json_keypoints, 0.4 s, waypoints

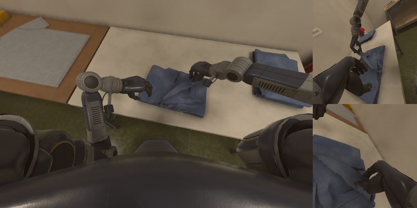R 473 -197 930, 8 7 -99, 81 58 11, 0, tips 18 41 123, 21 55 127, 9 53 127, -12 47 121, -28 88 110. L 352 60 963, 8 -24 -97, -31 91 -26, 36, tips 15 -21 124, 21 -73 126, 4 -72 125, -13 -73 122, -28 -75 109. Base. Head 0 66. Camera 92 -1 1457, 40 0 -91, 0 -100 0
{"right": {"points": [462.6, -205.2, 1049.5, 464.5, -203.0, 929.2, 480.7, -191.4, 931.3], "thumb": [18.3, 40.5, 123.4], "index": [20.7, 54.9, 126.6], "middle": [8.6, 52.7, 126.6], "ring": [-12.3, 46.7, 121.1], "little": [-27.7, 87.9, 109.6]}, "left": {"points": [341.9, 89.0, 1079.4, 342.9, 85.4, 956.2, 360.5, 33.8, 970.7], "thumb": [15.2, -21.1, 124.1], "index": [21.3, -72.8, 125.6], "middle": [3.8, -72.4, 125.4], "ring": [-12.7, -72.8, 121.6], "little": [-27.7, -75.3, 109.0]}, "base": [0.0, 0.0, 0.000], "head": [0.000, 1.152]}

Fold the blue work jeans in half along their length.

{"right": {"points": [442.1, -219.1, 1042.9, 449.1, -215.1, 922.7, 466.1, -204.9, 925.7], "thumb": [20.3, 73.8, 104.3], "index": [18.9, 31.0, 114.7], "middle": [4.6, 40.2, 119.4], "ring": [-12.4, 47.9, 121.1], "little": [-27.4, 88.6, 109.7]}, "left": {"points": [342.1, 89.6, 1078.7, 343.2, 85.8, 955.5, 360.8, 34.3, 970.1], "thumb": [15.2, -21.3, 124.1], "middle": [3.7, -72.4, 125.5], "ring": [-13.0, -72.8, 121.8]}, "base": [-0.3, -0.4, 0.000]}
